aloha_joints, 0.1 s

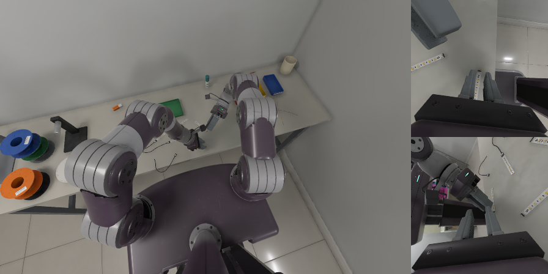R joints 15 71 27 49 -148 -92 -104, 398 -160 108, -57 70 -43, 65 5 -76, 28. L joints -32 35 64 66 90 27 30, 341 -106 40, -5 -50 -86, -99 10 0, 22. Torso joints 754. Camera 3 -20 849, 42 -13 -90, -29 -96 0
[-0.559, 0.613, 1.123, 1.153, 1.566, 0.469, 0.524, 0.23, 0.267, 1.232, 0.473, 0.856, -2.587, -1.605, -1.808, 0.30, 0.754]

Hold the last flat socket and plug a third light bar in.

[-0.566, 0.669, 1.131, 1.097, 1.589, 0.467, 0.507, 0.23, 0.267, 1.232, 0.474, 0.856, -2.587, -1.605, -1.809, 0.30, 0.754]
